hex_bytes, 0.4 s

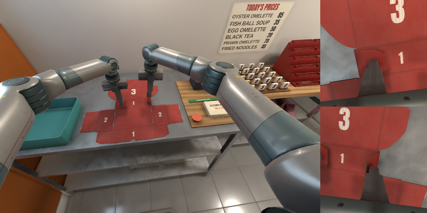R -63 542 623, -9 100 -1, 99 9 13, 0. L -239 588 599, 3 100 1, 99 -3 13, 0. Base. Head -7 46. Camera 1429, 0 72 69, 100 0 0

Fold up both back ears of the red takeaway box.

78392E7D17F27FE800FFD8047CA71378E7FE7F9FF97FE7FE7FD800800
